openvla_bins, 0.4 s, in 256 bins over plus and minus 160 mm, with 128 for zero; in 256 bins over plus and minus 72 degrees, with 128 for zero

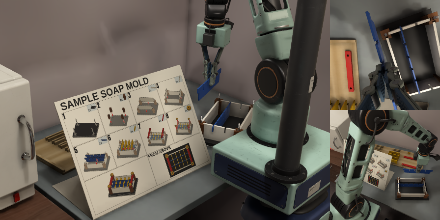R 146 -101 1686, -4 90 44, 90 22 -38, 3. Base. Camera 796, 3 -90 -43

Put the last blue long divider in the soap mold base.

182 149 90 128 123 126 0 128 128 128
